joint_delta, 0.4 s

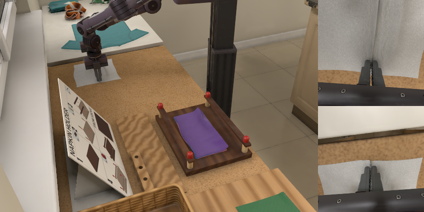R joints 27 -3 -7 53 -3 -80 86, 574 -160 13, 0 0 -100, -97 -24 0, 2. L joints 64 2 -101 42 -63 -9 55, 525 37 13, 0 0 -100, -97 -24 0, 3. Torso joints 842. Base. Camera 253 1440 814, -2 -81 -58, -100 6 -5

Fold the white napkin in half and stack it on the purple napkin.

R496504499506478500520498 L504502489507504506508497 T529 B500500500
